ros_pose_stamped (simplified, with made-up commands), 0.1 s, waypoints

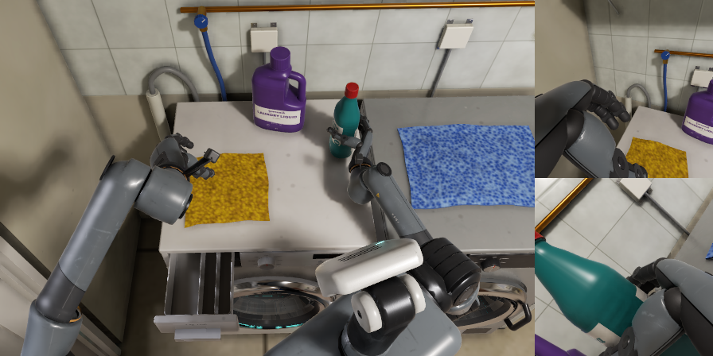R 586 -489 111, 100 4 0, 4 -100 0, 76, tips 17 0 124, 28 93 125, 6 92 125, -17 92 121. L 515 10 410, 14 -56 -81, -99 -11 -9, 59, tips 17 -8 124, 27 -83 125, 6 -84 125, -16 -84 121. Camera -17 211 1156, 46 -32 -83, -59 -81 -1
right_pose: {position: {x: 0.5863, y: -0.4894, z: 0.1112}, orientation: {x: -0.709, y: -0.016, z: -0.705, w: 0.013}}
right_gripper: {position: 0.0761}
right_thumb: {thumb_x: 0.0172, thumb_y: 0.0000, thumb_z: 0.1237}
right_index: {index_x: 0.0278, index_y: 0.0928, index_z: 0.1247}
right_middle: {middle_x: 0.0056, middle_y: 0.0924, middle_z: 0.1245}
right_ring: {ring_x: -0.0166, ring_y: 0.0921, ring_z: 0.1210}
left_pose: {position: {x: 0.5155, y: 0.0098, z: 0.4095}, orientation: {x: 0.700, y: -0.646, z: 0.255, w: 0.168}}
left_gripper: {position: 0.0589}
left_thumb: {thumb_x: 0.0171, thumb_y: -0.0082, thumb_z: 0.1239}
left_index: {index_x: 0.0268, index_y: -0.0830, index_z: 0.1248}
left_middle: {middle_x: 0.0056, middle_y: -0.0841, middle_z: 0.1246}
left_ring: {ring_x: -0.0159, ring_y: -0.0839, ring_z: 0.1211}

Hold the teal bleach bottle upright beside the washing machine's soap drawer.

right_pose: {position: {x: 0.5860, y: -0.4898, z: 0.1110}, orientation: {x: -0.709, y: -0.017, z: -0.705, w: 0.007}}
right_gripper: {position: 0.0407}
right_thumb: {thumb_x: 0.0182, thumb_y: 0.0301, thumb_z: 0.1226}
right_index: {index_x: 0.0267, index_y: 0.0752, index_z: 0.1248}
right_middle: {middle_x: 0.0056, middle_y: 0.0855, middle_z: 0.1246}
right_ring: {ring_x: -0.0166, ring_y: 0.0897, ring_z: 0.1210}
left_pose: {position: {x: 0.4933, y: -0.0102, z: 0.3965}, orientation: {x: 0.630, y: -0.744, z: 0.169, w: 0.141}}
left_gripper: {position: 0.0573}
left_thumb: {thumb_x: 0.0162, thumb_y: -0.0101, thumb_z: 0.1239}
left_index: {index_x: 0.0267, index_y: -0.0836, index_z: 0.1248}
left_middle: {middle_x: 0.0056, middle_y: -0.0845, middle_z: 0.1247}
left_ring: {ring_x: -0.0164, ring_y: -0.0843, ring_z: 0.1211}
